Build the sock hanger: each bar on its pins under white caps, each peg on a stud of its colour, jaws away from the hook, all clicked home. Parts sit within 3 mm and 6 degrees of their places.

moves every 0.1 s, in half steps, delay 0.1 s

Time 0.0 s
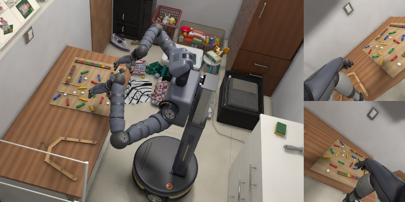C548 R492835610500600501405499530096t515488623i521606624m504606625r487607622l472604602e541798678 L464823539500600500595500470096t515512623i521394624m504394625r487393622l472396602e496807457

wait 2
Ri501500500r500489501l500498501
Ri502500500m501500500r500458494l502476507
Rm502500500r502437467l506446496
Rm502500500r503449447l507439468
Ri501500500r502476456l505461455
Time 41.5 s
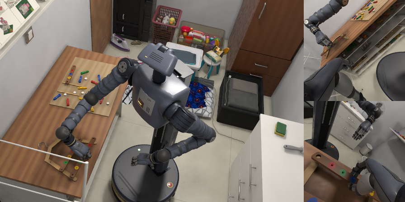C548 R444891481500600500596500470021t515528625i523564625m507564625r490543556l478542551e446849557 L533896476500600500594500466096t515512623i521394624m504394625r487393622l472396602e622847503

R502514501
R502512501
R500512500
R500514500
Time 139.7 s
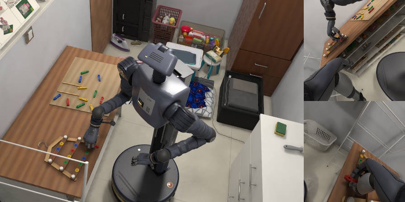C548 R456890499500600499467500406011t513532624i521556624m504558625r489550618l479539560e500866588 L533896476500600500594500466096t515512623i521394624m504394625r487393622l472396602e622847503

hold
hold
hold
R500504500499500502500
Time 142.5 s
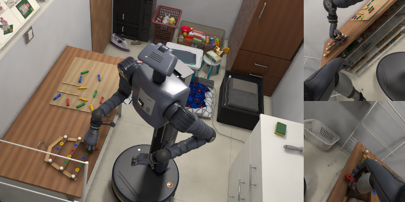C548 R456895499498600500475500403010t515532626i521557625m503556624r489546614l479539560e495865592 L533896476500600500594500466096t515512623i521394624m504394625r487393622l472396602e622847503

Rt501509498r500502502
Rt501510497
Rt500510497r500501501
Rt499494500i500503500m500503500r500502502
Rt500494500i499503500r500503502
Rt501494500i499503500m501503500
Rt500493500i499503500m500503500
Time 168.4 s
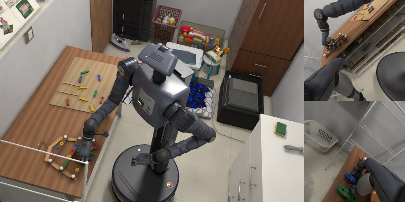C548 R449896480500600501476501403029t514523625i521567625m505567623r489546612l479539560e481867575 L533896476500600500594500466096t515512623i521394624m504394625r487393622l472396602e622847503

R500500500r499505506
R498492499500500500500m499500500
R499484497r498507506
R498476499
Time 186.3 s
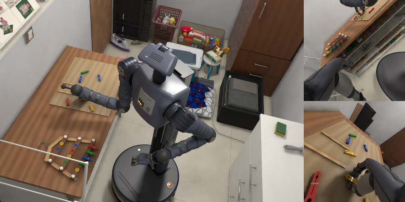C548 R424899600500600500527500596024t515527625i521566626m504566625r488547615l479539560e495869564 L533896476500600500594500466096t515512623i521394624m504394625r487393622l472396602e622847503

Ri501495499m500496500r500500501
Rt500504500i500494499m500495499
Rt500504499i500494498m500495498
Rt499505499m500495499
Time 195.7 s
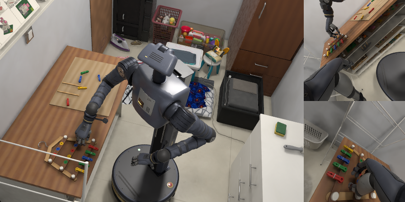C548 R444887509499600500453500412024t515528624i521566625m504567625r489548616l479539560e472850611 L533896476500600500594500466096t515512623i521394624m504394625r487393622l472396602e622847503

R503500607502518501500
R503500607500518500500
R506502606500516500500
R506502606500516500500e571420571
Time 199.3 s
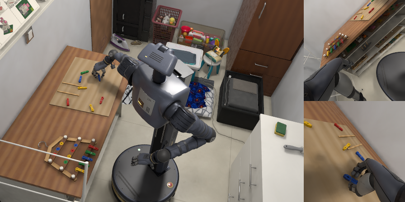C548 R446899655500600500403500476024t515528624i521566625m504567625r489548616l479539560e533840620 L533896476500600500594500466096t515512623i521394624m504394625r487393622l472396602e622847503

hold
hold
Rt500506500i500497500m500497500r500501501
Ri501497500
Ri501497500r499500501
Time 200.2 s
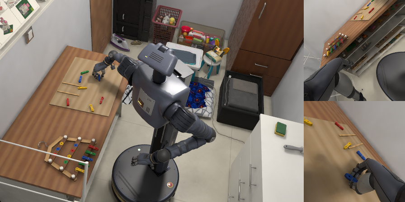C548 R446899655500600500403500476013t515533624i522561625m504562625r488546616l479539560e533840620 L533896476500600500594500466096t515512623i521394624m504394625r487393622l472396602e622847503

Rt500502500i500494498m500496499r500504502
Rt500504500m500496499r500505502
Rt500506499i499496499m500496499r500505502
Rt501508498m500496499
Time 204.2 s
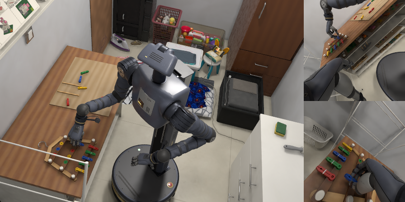C548 R434891501500600500469500405010t515533624i521558625m503558625r489553618l479539560e487866583 L533896476500600500594500466096t515512623i521394624m504394625r487393622l472396602e622847503

R499500502
hold
hold
R499502497500496500500
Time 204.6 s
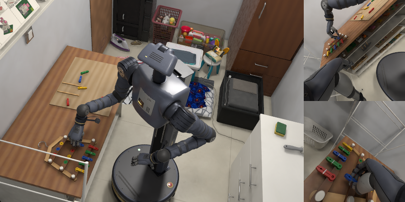C548 R434891501500600500469500405010t515533624i521558625m503558625r489553618l479539560e487866583 L533896476500600500594500466096t515512623i521394624m504394625r487393622l472396602e622847503

R498504495500494500500
R499506497
R500508500
R501520503
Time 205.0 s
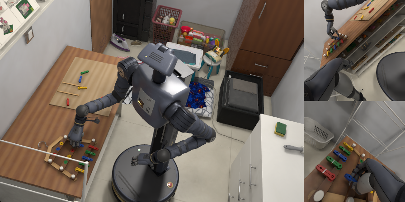C548 R434892501500600500472500404010t515533624i521558625m503558625r489552618l479539560e486866583 L533896476500600500594500466096t515512623i521394624m504394625r487393622l472396602e622847503

R502532505
R504538508503500499500t499501501
R502540511t499502501m500497499
R502540511505500493500t499504500
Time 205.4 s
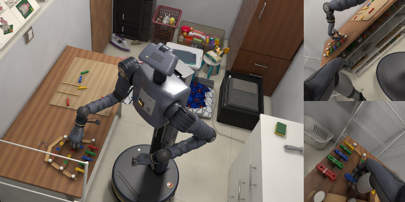C548 R434895500498600499472498404011t515532625i521558624m504557625r489550615l479539560e487866584 L533896476500600500594500466096t515512623i521394624m504394625r487393622l472396602e622847503

R502536511t499507499m500497499
Rt499509497r500503504
Rt499510497m500497499
R500522511502502494500
R501512509
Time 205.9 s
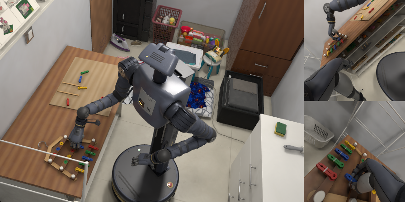C548 R434896500498600500472499404010t515532625i521557624m503556624r489550614l479539560e487866584 L533896476500600500594500466096t515512623i521394624m504394625r487393622l472396602e622847503

R500512506
R500512506t500503499
Rt500505498
Rt500506498r500502502
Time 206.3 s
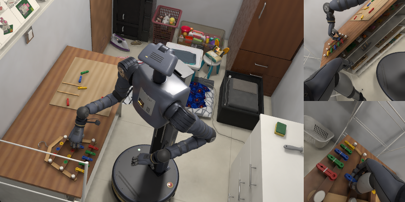C548 R434895500499600500472499404011t515531625i521558624m503556625r489550615l479539560e487866584 L533896476500600500594500466096t515512623i521394624m504394625r487393622l472396602e622847503

R502512507499498496500t500509497
R503512510499488496500t500511497
R502512511501480496500t500512497
R502512511501486496500
hold
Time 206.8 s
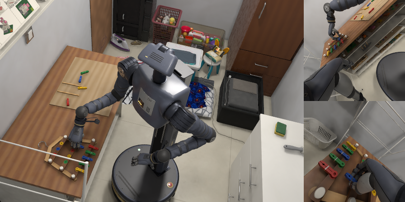C548 R434895501499600499481499402010t515534624i521560625m503557625r489550615l479539560e484865586 L533896476500600500594500466096t515512623i521394624m504394625r487393622l472396602e622847503

hold
Rt500494500i500503500m500503500r500497500
Rt501494500i499503500
Ri499503500m501503500
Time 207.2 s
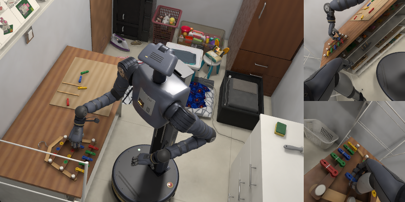C548 R434895501499600499482499402015t516531624i521562625m503559625r489549615l479539560e483865587 L533896476500600500594500466096t515512623i521394624m504394625r487393622l472396602e622847503

Rt500495500i499503500m500503500r500499500
Rt499498500i500503500m500503500
Ri501503500m499503500
Rm499504500
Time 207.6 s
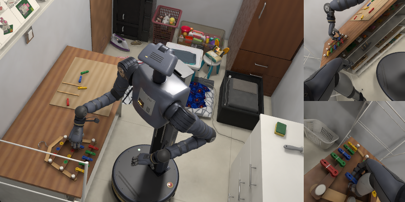C548 R434895501499600499482499402022t515527625i520565625m503563625r489550614l479539560e483865587 L533896476500600500594500466096t515512623i521394624m504394625r487393622l472396602e622847503

Rt500501500
R500510506503500499500
Rm500501500
hold
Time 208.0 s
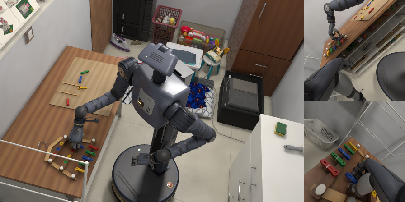C548 R434895501499600499483499401024t515528625i521566625m502566625r489550614l479539560e483865587 L533896476500600500594500466096t515512623i521394624m504394625r487393622l472396602e622847503

hold
R499500502501502498500e506502496
R498490499498502499500e505502493
R498480499e499502496
R500474500m501500500
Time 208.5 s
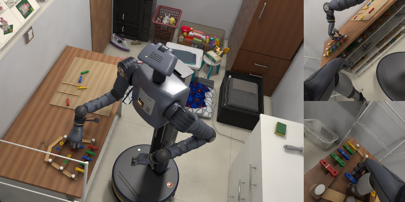C548 R434893501499600499482498402024t515528625i521566625m502566625r489549615l479539560e484865586 L533896476500600500594500465096t515512623i521394624m504394625r487393622l472396602e622847503

R501472503500502500500
R503472510500506500500m501500500
R510478537500518500500
R518484570500530500500
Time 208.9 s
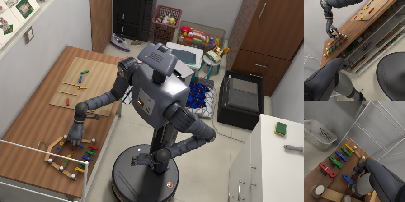C548 R435888505499600499475498403024t515528625i521566625m503566625r489548615l479539560e485865588 L533896476500600500594500466096t515512623i521394624m504394625r487393622l472396602e622847503

R523490591500540500500
R525496600501546498500e604486549
R526500602501546498500e613480541
R526502602501546498500e611468541
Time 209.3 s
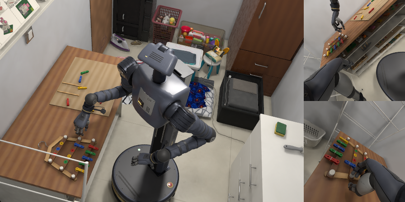C548 R440886529499600498442498419024t515528625i521566625m503566625r489548615l479539560e507862600 L533896476500600500594500466096t515512623i521394624m504394625r487393622l472396602e622847503

R526502602503548499500e598454553
R525502604502548501500e586440564
R525502604500546500500e578428569
R526502602501546498500e569418564
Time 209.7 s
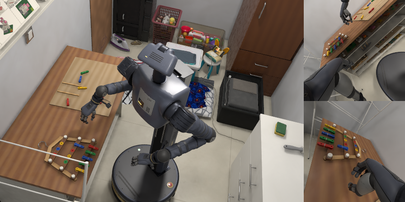C548 R445886549499600499419499441024t515528625i521566625m503566625r489548615l479539560e526849613 L533896476500600500594500466096t515512623i521394624m504394625r487393622l472396602e622848503

R524500602501546498500e572422542
R524500602500548500500e585436506
R526500602502548501500e589448480
R526500602503546499500e581458467
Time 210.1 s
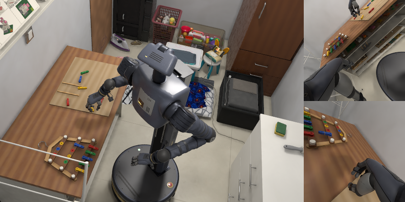C548 R450886572499600499403499474024t515528625i521566625m503566625r489548615l479539560e544834617 L533896476500600500594500466096t515512623i521394624m504394625r487393622l472396602e622847503

R526502602501546498500e569460467
R524504602501546498500e549454487
R523514593502542501500e532456500
R518524576502536501500e522476493
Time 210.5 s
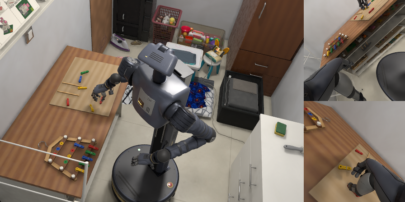C548 R455888594500600499400500508024t515528625i521566625m503566625r489548615l479539560e555824614 L533896476500600500594500466096t515512623i521394624m504394625r487393622l472396602e622847503

R510528544500520500500e509494493
R504526514500508500500e497502501
R501516503e496504501
R500506500e497502501
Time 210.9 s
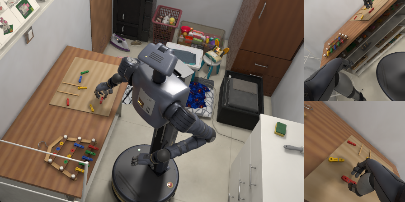C548 R456893600500600499402500518024t515528625i521566625m503566625r489548615l479539560e556823614 L533896476500600500594500466096t515512623i521394624m504394625r487393622l472396602e622847503

Re497500501
hold
hold
R500508500501498498500
R500514500
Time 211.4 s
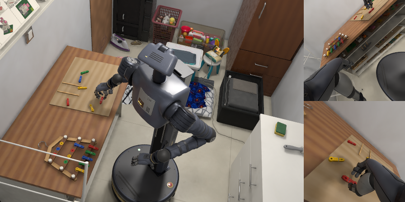C548 R456893600500600499402500517024t515528625i521566625m503566625r489548615l479539560e556823614 L533896476500600500594500466096t515512623i521394624m504394625r487393622l472396602e622847503

R500522500
R501524498
R501520498
R500514500e494502504
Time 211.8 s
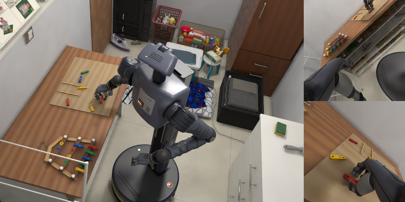C548 R456898600500600500401501517024t515528625i521566625m503566625r489548615l479539560e555826613 L533896476500600500594500466096t515512623i521394624m504394625r487393622l472396602e622847503

R500508500e495498507
hold
hold
Rt499506500i500497501m500497501
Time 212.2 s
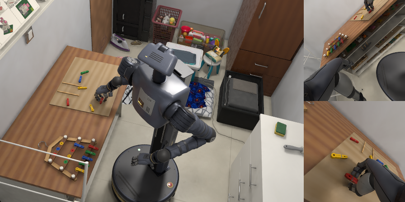C548 R457899600500600500401501517023t515528625i521566625m503566625r489548615l479539560e555825614 L533896476500600500594500466096t515512623i521394624m504394625r487393622l472396602e622847503

Ri501497500m500497500
Ri501496500m500496500
Rt500503500i500495499m500495499
Rt500502500
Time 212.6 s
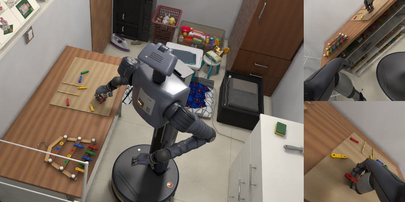C548 R457899600500600500401501517013t515533625i522561625m503561625r489548615l479539560e555825614 L533896476500600500594500466096t515512623i521394624m504394625r487393622l472396602e622847503

Rt501503499i499495499m500495499
Rt501504499i500495499m501495498
Ri500495499m501495498
Rt501505499
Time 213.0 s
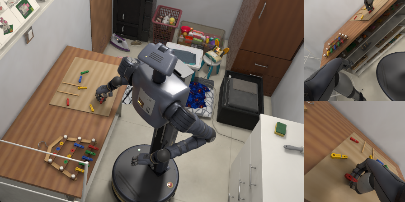C548 R456899600500600500401501517011t515533625i522559625m504558625r489548615l479539560e555825614 L533896476500600500594500466096t515512623i521394624m504394625r487393622l472396602e622847503

hold
hold
R500488500t500507498
R499472497
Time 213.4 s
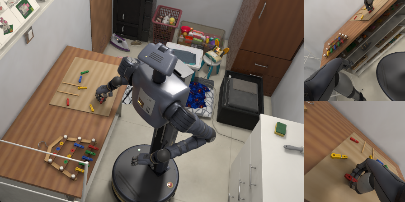C548 R456898600501600500401501517011t515533625i522558625m504558624r489548615l479539560e555825614 L533896476500600500594500466096t515512623i521394624m504394625r487393622l472396602e622847503

R495450483500494500500e504488508
R492438463500486500500e501494504
R483454433500474500500e482512511
R475478407500464500500
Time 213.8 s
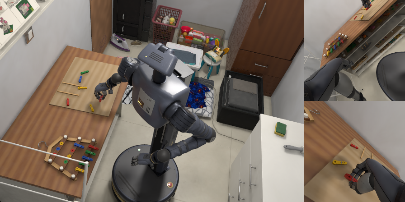C548 R455887591500600500400500506010t515533625i522559625m504558624r489548615l479539560e554824616 L533896476500600500594500466096t515512623i521394624m504394625r487393622l472396602e622847503

R472496397500460500500
R470504397500460500500
R471502395498460499500
R475498394498460499500
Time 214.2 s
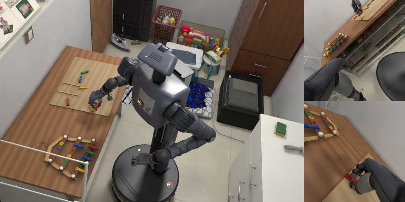C548 R449887568500600500403500476010t515533625i522559625m504558624r489548615l479539560e539836620 L533896476500600500594500466096t515512623i521394624m504394625r487393622l472396602e622847503

R475496394500460500500
R475498394500460500500
R474500393498460499500
R473500395498460499500
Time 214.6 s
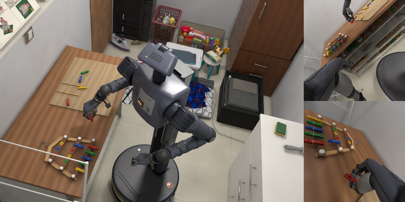C548 R443887545500600500415500447010t515533625i522559625m504558624r489548615l479539560e516849618 L533896476500600500594500466096t515512623i521394624m504394625r487393622l472396602e622847503

R473500395498460499500
R473498395498460499500
R473498395498460499500
R473500395498460499500
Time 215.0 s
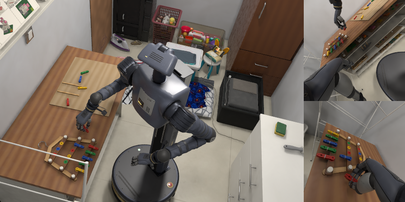C548 R438887521500600500435501424010t515533625i522559625m504558624r489548615l479539560e491857608 L533896476500600500594500466096t515512623i521394624m504394625r487393622l472396602e622847503

R474500393498462499500
R475500396497462501500
R477504403497464501500
R479512414498468499500e448506431
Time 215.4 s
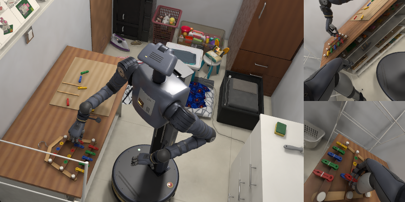C548 R432887499500600501460501408010t515533625i522559625m504558624r489548615l479539560e472860592 L533896476500600500594500466096t515512623i521394624m504394625r487393622l472396602e622847503

R487518445498480499500
R496522475498492499500
R500514494
hold
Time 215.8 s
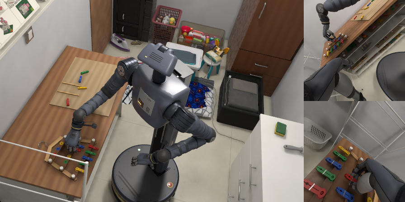C548 R431891491500600501469501405010t515533625i522559625m504558624r489548615l479539560e468861585 L533896476500600500594500466096t515512623i521394624m504394625r487393622l472396602e622847503

hold
R500500500
R500502500498498499500
R502504501498492499500
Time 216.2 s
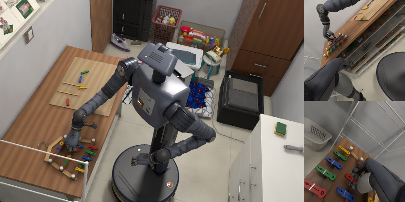C548 R431891491500600500470500405010t515533625i522559625m504558624r489548615l479539560e469861585 L533896476500600500594500466096t515512623i521394624m504394625r487393622l472396602e622847503

R502508501497488501500
R500508500499490502500
R500510500
R500520500501500498500
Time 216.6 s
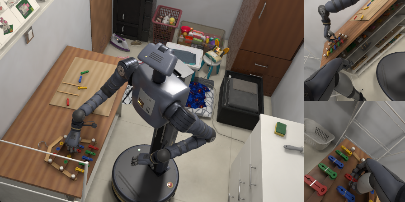C548 R431893491500600499476499403010t515533625i522559625m504558624r489548615l479539560e467860586 L533896476500600500594500466096t515512623i521394624m504394625r487393622l472396602e622847503

R502530501
R503532503503500499500t500502500
R504534508t499503499i500497499m500498499
R503532510503500497500t499505499m500499500
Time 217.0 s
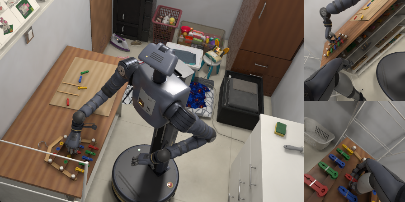C548 R431896491499600499476499403011t515532625i522558625m504557623r489546612l479539560e468860586 L533896476500600500594500466096t515512623i521394624m504394625r487393622l472396602e622847503

R503530510t499507498m500498500
R503530510t499510497m500499500r500502503
R503528510t499512497
R502518507
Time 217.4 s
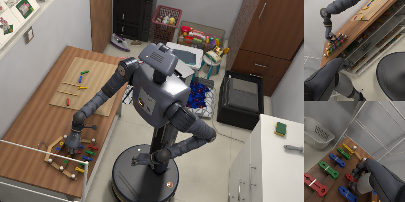C548 R431896491498600499476499403010t515532625i522558625m504557623r489546611l479539560e468860586 L533896476500600500594500466096t515512623i521394624m504394625r487393622l472396602e622847503

R501508504502502494500
R501506503
Rt500502499
Rt500503499
Rr500501501
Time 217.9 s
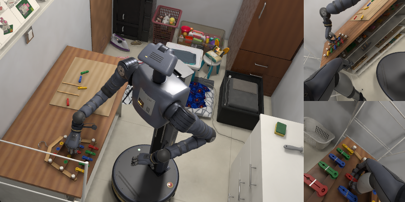C548 R431896491499600500476499403011t515532625i522558625m504557624r489546612l479539560e468860586 L533896476500600500594500466096t515512623i521394624m504394625r487393622l472396602e622847503

Rt500494500i500503500m500503500r500502502
Rt500495500i499503500r500503503
R501508504501500498500t501495499i499503500m501503500r500504503
Rt500496500i500503500m501503500r499505503
R501508503t500498500i501503500m500503500r499505503
